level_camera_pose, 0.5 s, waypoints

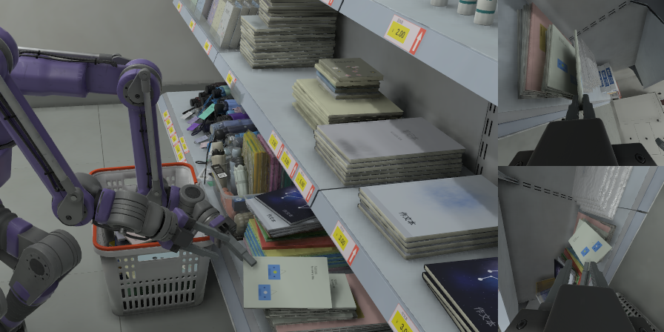R -41 763 1177, 73 56 38, -50 83 -26, 34. L 35 894 1309, 68 34 -65, 1 -89 -46, 7. Camera 1040, 1 43 90, 100 -3 0
R490691544573556538450583474034 L509723577568534435501411454007

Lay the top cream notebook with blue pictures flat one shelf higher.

R491692545574555540451583476034 L512718584555531423534407487000
